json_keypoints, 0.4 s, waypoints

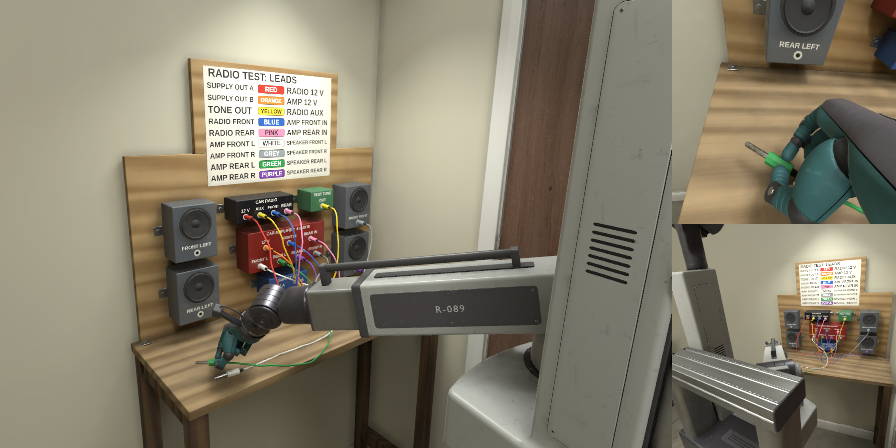R 602 412 882, 9 46 -88, 96 -28 -5, 0, tips 19 35 106, 19 56 103, 7 32 70, -8 29 65, -17 31 57. Base. Camera -273 644 1419, 83 -50 -24, -51 -86 2
{"arm": {"points": [590.8, 356.0, 987.3, 592.3, 414.4, 882.1, 611.5, 408.8, 881.1], "thumb": [18.8, 35.4, 106.3], "index": [19.3, 56.1, 102.9], "middle": [6.9, 32.4, 70.4], "ring": [-7.9, 28.8, 64.5], "little": [-17.3, 30.9, 56.9]}, "base": [0.0, 0.0, 0.000]}

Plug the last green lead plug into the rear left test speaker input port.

{"arm": {"points": [629.8, 362.7, 959.8, 634.9, 421.6, 854.8, 653.4, 414.1, 853.5], "thumb": [20.9, 59.4, 86.2], "index": [24.4, 36.1, 86.4], "middle": [6.9, 32.5, 69.4], "ring": [-7.9, 28.8, 62.5], "little": [-16.7, 30.9, 57.3]}}
